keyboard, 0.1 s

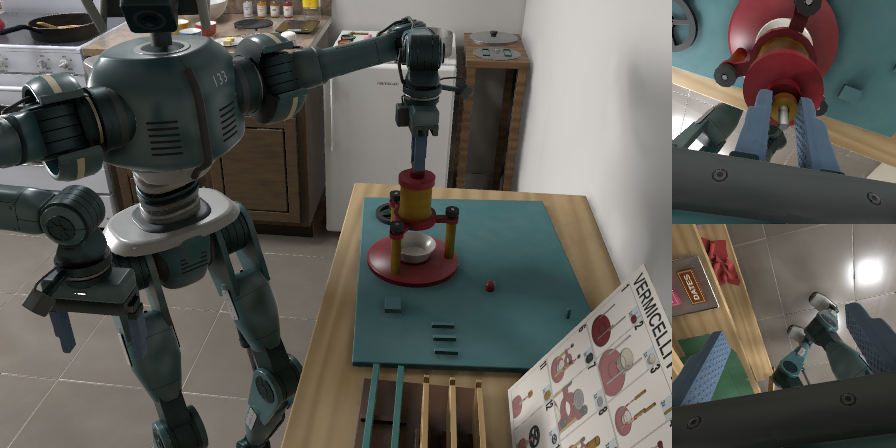R -333 594 690, -1 100 -1, -99 -1 13, 96. L 151 516 1123, 0 100 0, 6 0 -100, 21. Base. Camera 1608, -1 50 86, 100 1 0

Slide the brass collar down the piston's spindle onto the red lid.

L> z15
